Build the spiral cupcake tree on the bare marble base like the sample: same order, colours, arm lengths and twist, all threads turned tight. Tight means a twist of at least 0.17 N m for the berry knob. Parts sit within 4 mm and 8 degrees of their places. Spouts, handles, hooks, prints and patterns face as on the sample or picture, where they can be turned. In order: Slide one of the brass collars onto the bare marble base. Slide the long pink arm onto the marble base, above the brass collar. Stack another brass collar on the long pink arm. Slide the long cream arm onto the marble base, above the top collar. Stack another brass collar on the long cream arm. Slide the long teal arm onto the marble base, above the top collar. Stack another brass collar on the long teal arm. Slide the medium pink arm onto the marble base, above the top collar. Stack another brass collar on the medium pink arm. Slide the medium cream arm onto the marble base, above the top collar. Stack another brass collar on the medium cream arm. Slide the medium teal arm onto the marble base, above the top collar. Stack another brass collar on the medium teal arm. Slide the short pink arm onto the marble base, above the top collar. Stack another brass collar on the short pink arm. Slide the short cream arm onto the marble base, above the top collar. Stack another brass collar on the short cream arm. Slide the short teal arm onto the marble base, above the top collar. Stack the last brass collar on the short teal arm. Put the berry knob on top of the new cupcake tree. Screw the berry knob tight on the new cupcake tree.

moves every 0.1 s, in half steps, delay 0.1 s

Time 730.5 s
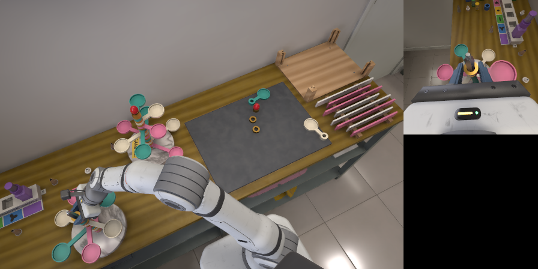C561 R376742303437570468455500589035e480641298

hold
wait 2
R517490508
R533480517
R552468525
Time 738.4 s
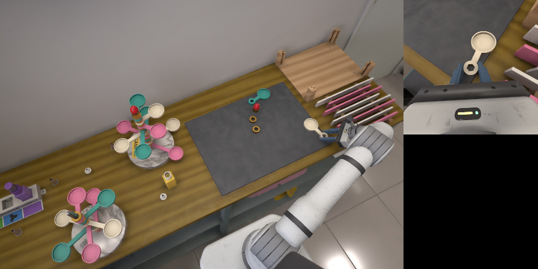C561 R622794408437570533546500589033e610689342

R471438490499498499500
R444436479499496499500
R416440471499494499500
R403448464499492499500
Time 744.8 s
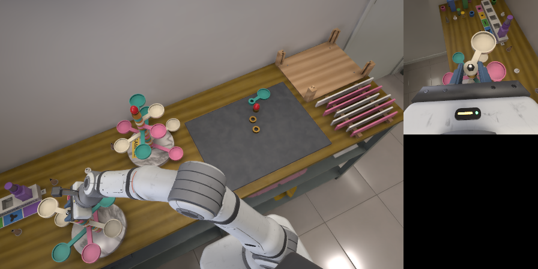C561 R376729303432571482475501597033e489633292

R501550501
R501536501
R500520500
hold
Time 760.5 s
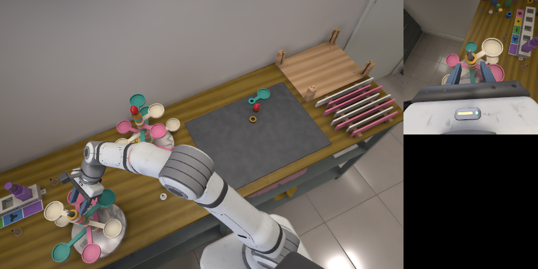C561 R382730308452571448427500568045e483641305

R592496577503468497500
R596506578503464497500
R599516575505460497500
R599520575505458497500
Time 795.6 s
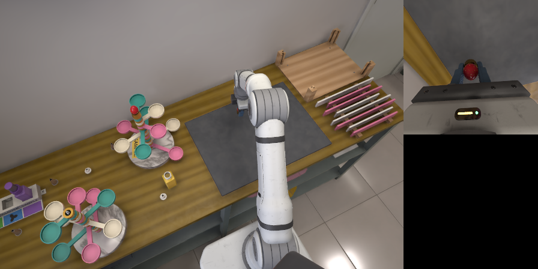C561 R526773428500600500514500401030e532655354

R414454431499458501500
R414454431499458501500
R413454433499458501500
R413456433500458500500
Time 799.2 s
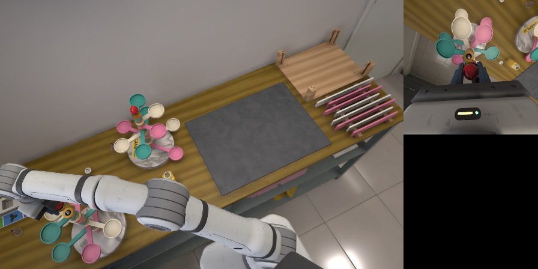C561 R378712304500600500543500590030e469648289

R500522500499498501500
R500510500
R501504501
hold
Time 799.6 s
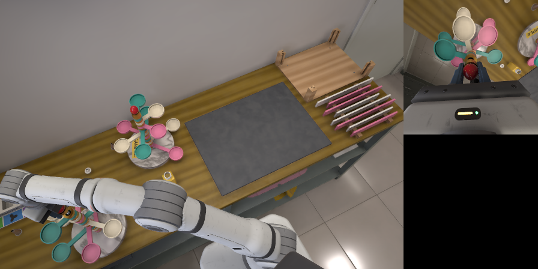C561 R377719303500600500539500592030e468649289

hold
hold
R499502499
R501506499
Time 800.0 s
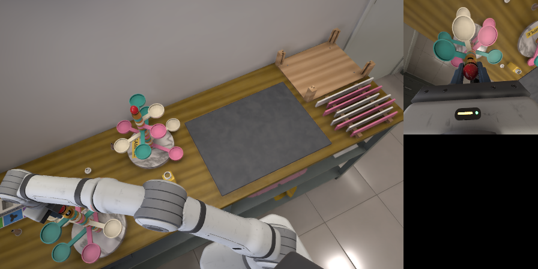C561 R377719303500600500539500592030e468649289

R501510499
R500512500
R500512500
R500512500
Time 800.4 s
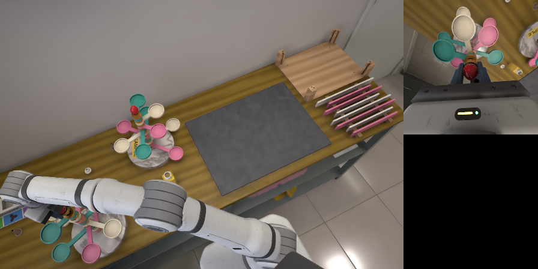C561 R377721303500600500539500592030e468649289

R501512499
R501512499
R500512500
R500510500
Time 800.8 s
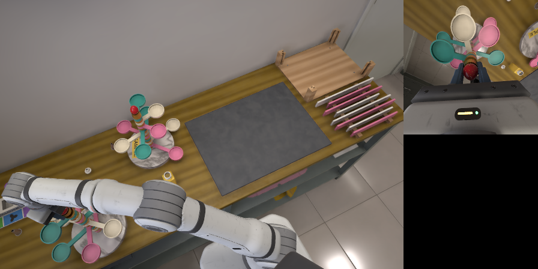C561 R377724303500600500539500592030e468649289

R499514499
R499512499
R499514499
R499500499
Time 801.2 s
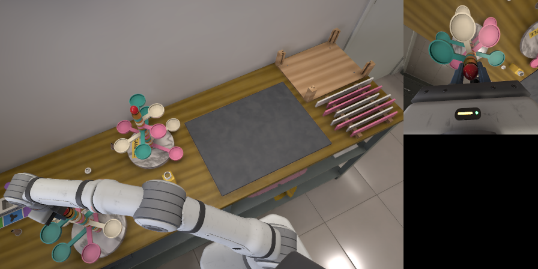C561 R377725303500600500539500592030e467650289

hold
hold
hold
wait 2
R499500499500544500500
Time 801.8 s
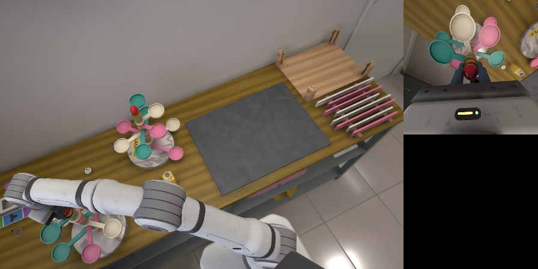C561 R377725303500600500539500592030e467650289

R499500499500588500500
R499500499500612500500
R499500499500614500500
R499500499500614500500
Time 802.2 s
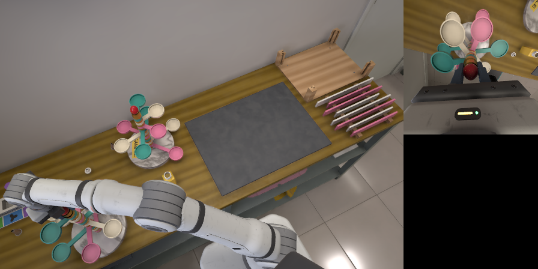C561 R377725303500600500570500571030e467650289

R499500499499614501500
R499500499499614501500
R499500499499614501500
R500500500500614500500
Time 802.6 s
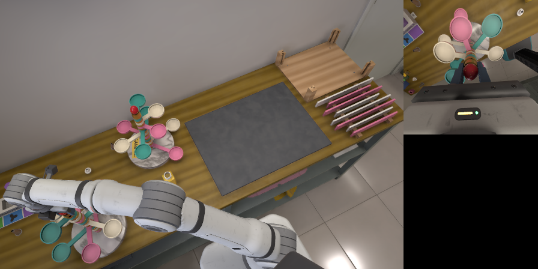C561 R377725303500600500600500491030e467650289

R500500500500614500500
R500500500499616501500
R500500500499616501500
R500500500500614500500
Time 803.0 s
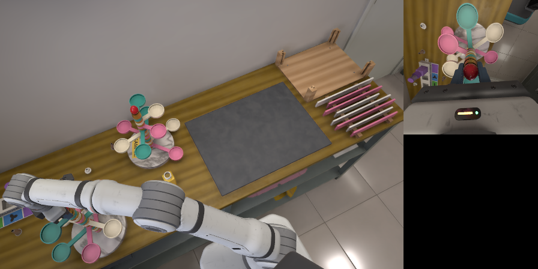C561 R377725303500600500564500423030e467650289

R500500500500614500500
R500500500500614500500
R500500500499614501500
R500500500499614501500
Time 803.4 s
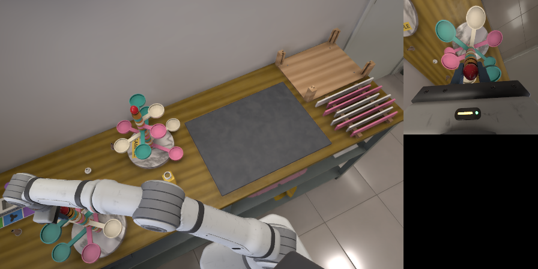C561 R377725303500600500501500400030e467650289

R500500500500614500500
R500500500500614500500
R500500500499614501500
R500500500499614501500
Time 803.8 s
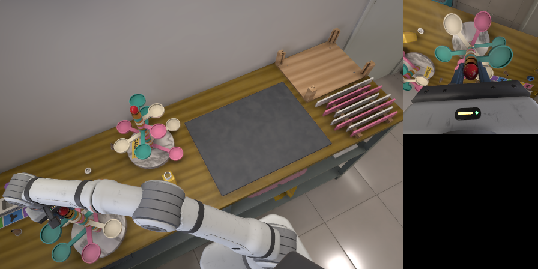C561 R377725303501600500430501428030e467650289

R501500499499614501500
R501500499499614501500
R500500497499614501500
R500500497499614501500
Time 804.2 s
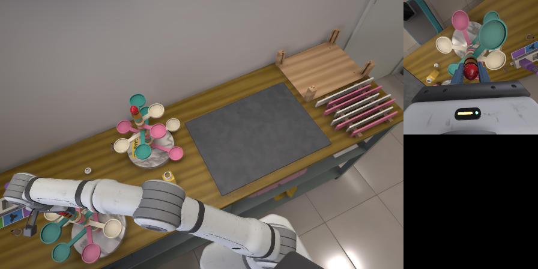C561 R377725304500600500400500508030e467650289

R500500497499614501500
R499500499499614501500
R499500499500616500500
R499500499500616500500
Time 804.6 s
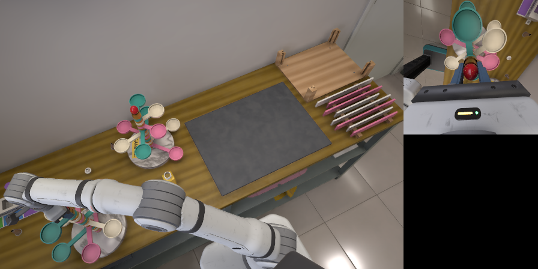C561 R377726303501600500435501576030e467650289

R499500499499608501500
R499500499500570503500
hold
R499500499500504500500
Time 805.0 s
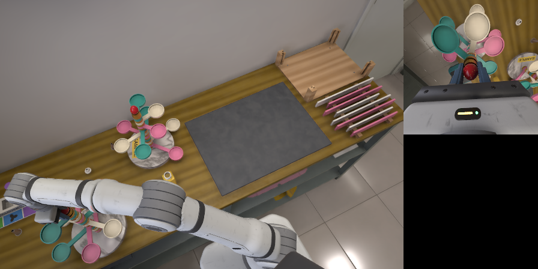C561 R377726303500600500498500600030e467650289

hold
R499500499500500500500
R500500500
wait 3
R500500500500500500509
hold
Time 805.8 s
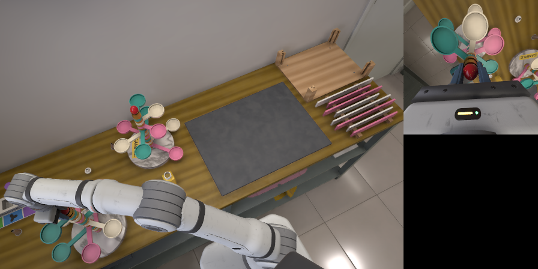C561 R377726303500600500501500600030e467650289

hold
hold
R500500500500484500500
R500500500500442500500
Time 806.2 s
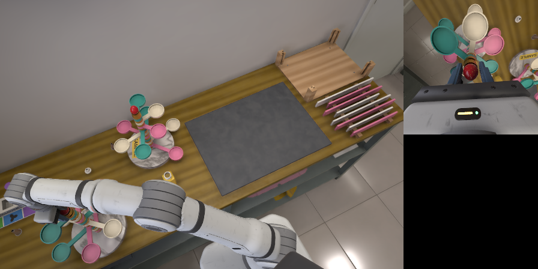C561 R377726303500600500500500600039e467650289

R500500500500404500500
R500500500500388500500
R500498500500386500500
R500498500500384500500
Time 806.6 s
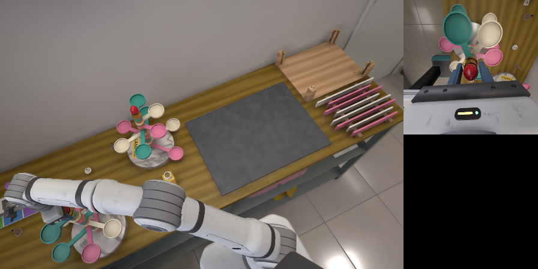C561 R377726303500600500441500581039e467650289

R500500500500384500500
R500500500500384500500
R500500500500384500500
R500500500500384500500
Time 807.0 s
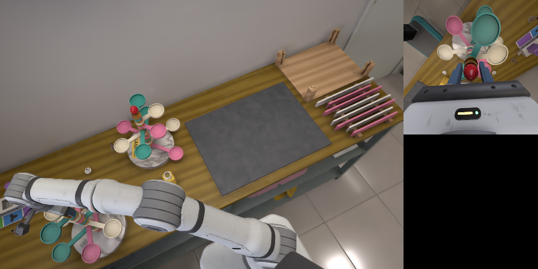C561 R377726303500600499403500524039e467650289

R500500500501384501500
R500500500501384501500
R501498499501384499500
R501498499501384499500
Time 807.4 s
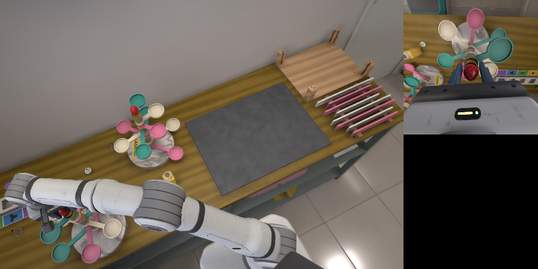C561 R377726303500600500420500439039e468650289

R500500500500384500500
R500500500500384500500
R500500500500384500500
R500500500500384500500
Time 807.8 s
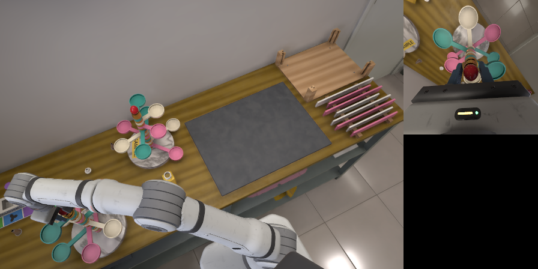C561 R377726303500600500488500401039e467650289

R500500500500384500500
R501498501501384499500
R500498500503384500500
R500500500500386500500
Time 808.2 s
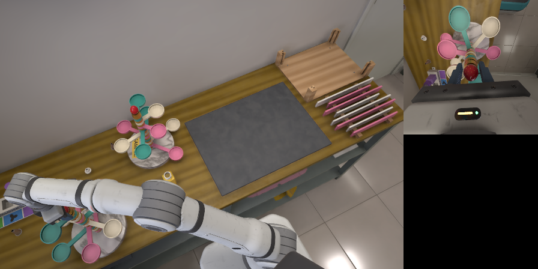C561 R377726303501600500562499422039e467650289

R500500500500386500500
R500500500500384500500
R500500500500384500500
R501500499500384500500
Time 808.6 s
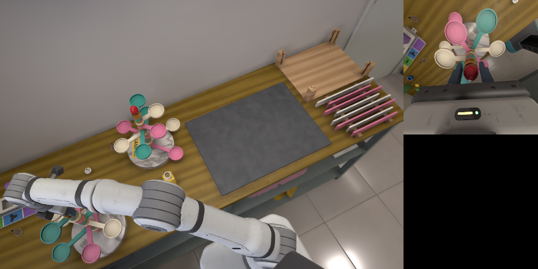C561 R377726303500600500599500490039e467650289

R500500500500384500500
R500498500500384500500
R500498500500384500500
R500500500500384500500
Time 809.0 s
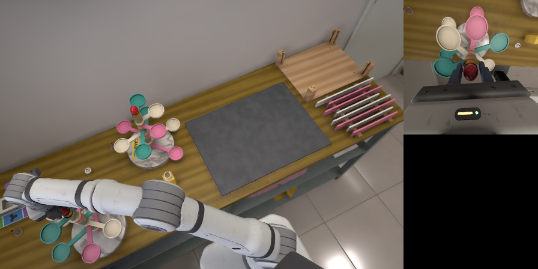C561 R377726303501600500577500564039e467650289

R500500500500400500500
R500500500500442500500
hold
hold
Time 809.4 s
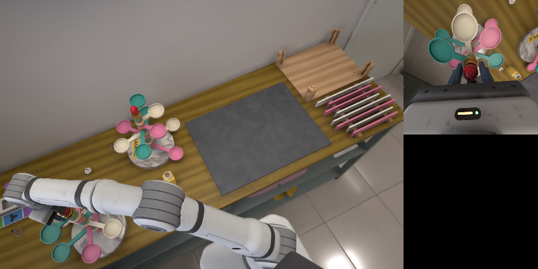C561 R377726303501600500533500595039e467650289

R500500500500500500489
hold
hold
hold
hold
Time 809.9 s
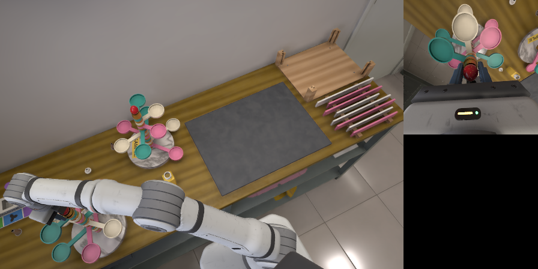C561 R377726303501600500531500595031e467650289

hold
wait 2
R500498500500544500500
R500498500500588500500
R501500499500614500500
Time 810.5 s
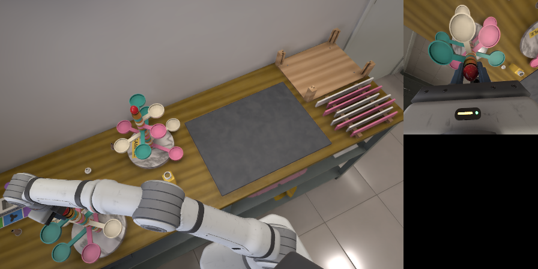C561 R377726303501600500548500588030e467650289

R501500499501616501500
R501500499500616500500
R501498499499616501500
R501498499499616501500
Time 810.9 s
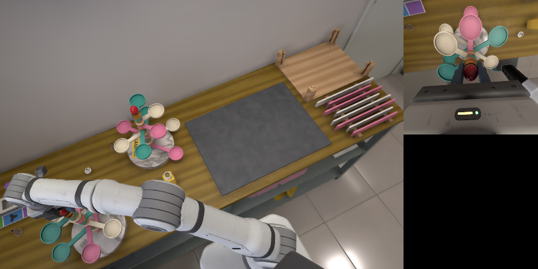C561 R377726303500600500593500537030e467650289

R500498500500616500500
R500498500500616500500
R500500500500616500500
R500500500500616500500
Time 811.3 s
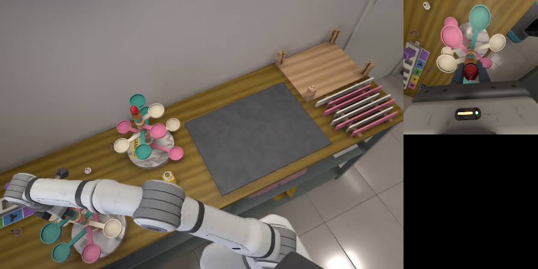C561 R377726303500600500591500459030e467650289

R500500500500616500500
R500500500500616500500
R500500500500616500500
R500500500500616500500
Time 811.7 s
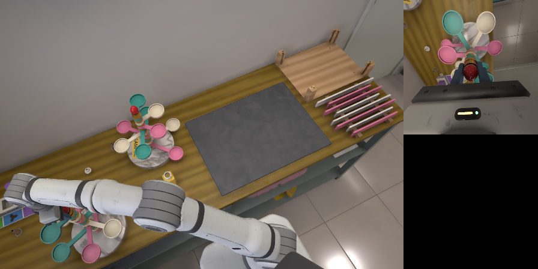C561 R377726303501600500525500403030e467650289

R500498500500616500500
R500498500500616500500
R500498500500616500500
R500500500500616500500
